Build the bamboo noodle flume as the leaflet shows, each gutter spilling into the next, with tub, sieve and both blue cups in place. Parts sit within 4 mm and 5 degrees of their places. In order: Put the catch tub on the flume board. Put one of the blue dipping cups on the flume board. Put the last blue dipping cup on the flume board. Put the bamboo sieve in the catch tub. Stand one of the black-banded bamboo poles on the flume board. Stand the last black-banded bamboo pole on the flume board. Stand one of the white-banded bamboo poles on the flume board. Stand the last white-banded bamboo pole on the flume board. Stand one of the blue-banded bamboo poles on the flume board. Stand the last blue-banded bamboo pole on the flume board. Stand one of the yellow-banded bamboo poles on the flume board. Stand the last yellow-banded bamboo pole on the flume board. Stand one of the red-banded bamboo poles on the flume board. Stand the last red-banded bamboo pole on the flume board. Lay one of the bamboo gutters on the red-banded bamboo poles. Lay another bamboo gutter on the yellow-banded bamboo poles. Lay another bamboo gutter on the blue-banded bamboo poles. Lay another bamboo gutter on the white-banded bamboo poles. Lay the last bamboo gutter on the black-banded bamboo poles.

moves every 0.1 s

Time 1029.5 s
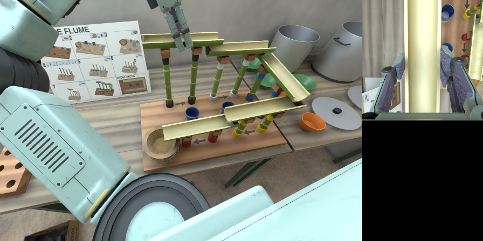C554 R498551362533594508521501402052e426535296 E478554

hold
hold
hold
R500501500500500500520
hold
hold
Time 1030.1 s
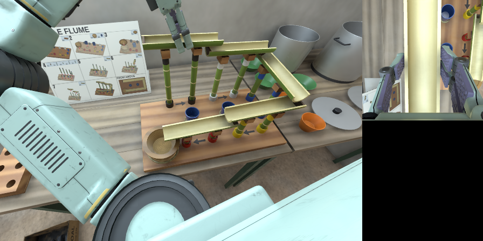C554 R498551362534594508521501402060e426536296 E478554

hold
hold
hold
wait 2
R500495500
R500490500
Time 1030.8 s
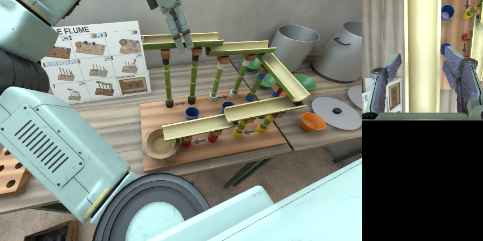C554 R498550362534594508521501402072e426536296 E478554

R501482500
R500475499
R499470494501500500500
R497467487503500500500
R497465477506500500500
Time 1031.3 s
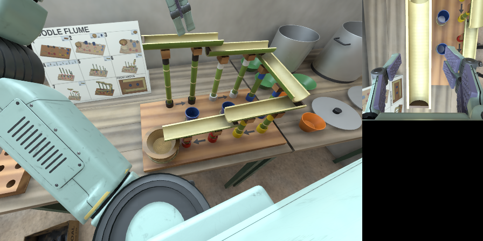C554 R497535359534594511521503402072e429529295 E478554

R497463468508500500528
R498467465509500500500
R498473466509500500500
R499483473509500499500
R499489481509500499500
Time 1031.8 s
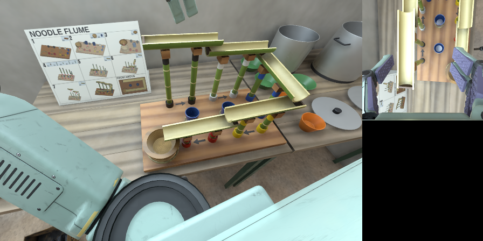C554 R496522343534590526521520404099e424525282 E478554

R499495489507500499500
R500498495505500500500
hold
hold
hold
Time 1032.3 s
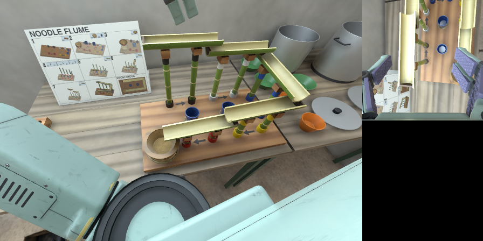C554 R496521340534588532521526406100e422526278 E478554

hold
hold
hold
hold
hold
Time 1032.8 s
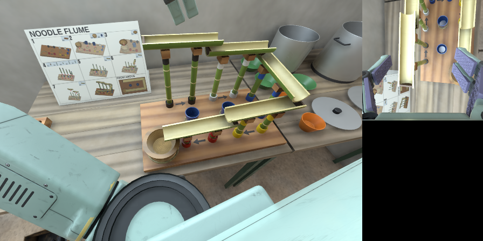C554 R496521340534588532521526406100e422526278 E478554

hold
hold
hold
hold
hold
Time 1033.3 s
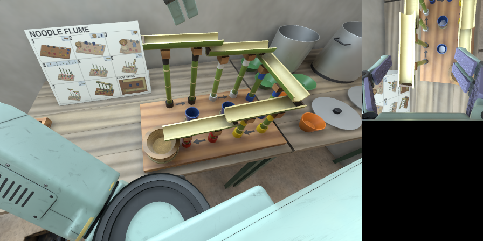C554 R496521341534588532521526406100e422526278 E478554

done
